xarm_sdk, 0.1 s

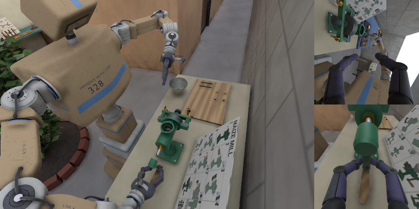R 421 -201 98, 0 89 -46, 100 1 0, 10, tips 0 -14 146, 0 13 145. L 342 122 325, 16 -91 -38, 26 -34 90, 41, tips 0 29 146, 0 -29 146. Base. Camera 615 -377 754, -39 57 -72, 89 43 -14
right.set_servo_cartesian([421.1, -201.2, 97.6, 180.0, -62.6, 90.3])
right.set_gripper_position(70)
right.move_thumb(0.0, -14.3, 146.1)
right.move_index(0.0, 12.6, 144.7)
left.set_servo_cartesian([341.7, 122.0, 325.5, 113.0, 10.6, 14.6])
left.set_gripper_position(279)
left.move_thumb(0.0, 29.3, 145.5)
left.move_index(0.0, -28.7, 146.1)
base.move(0.0, 0.0, 0.0)

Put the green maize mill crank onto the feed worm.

right.set_servo_cartesian([422.5, -201.7, 99.5, 182.4, -53.1, 91.3])
right.set_gripper_position(0)
right.move_thumb(0.0, 23.0, 123.0)
right.move_index(0.0, -35.4, 102.7)
left.set_servo_cartesian([341.8, 122.5, 325.3, 113.1, 10.6, 14.6])
left.move_index(0.0, -28.7, 146.0)
base.move(-0.1, -0.1, 0.0)
